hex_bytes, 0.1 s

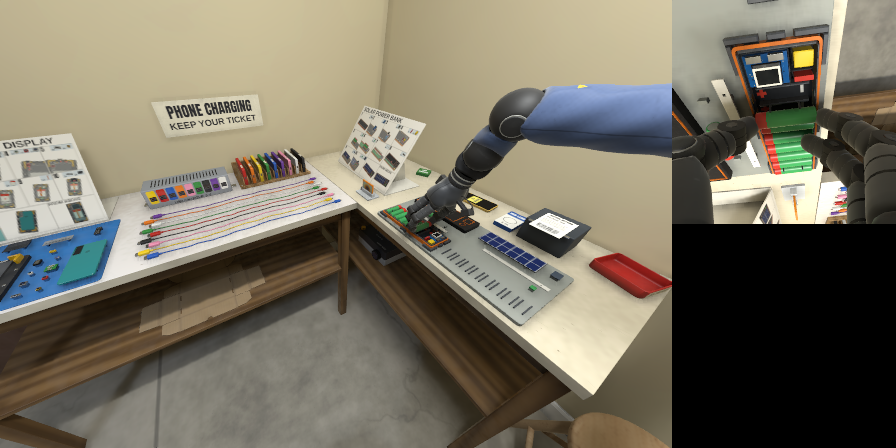R 273 424 577, -20 93 31, -94 -9 -34, 53, tips 0 -39 177, 15 42 178, -15 30 177. Camera 475, 0 60 80, 100 0 0

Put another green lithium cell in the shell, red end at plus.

80B802810800800800C18800800800800800800800800800
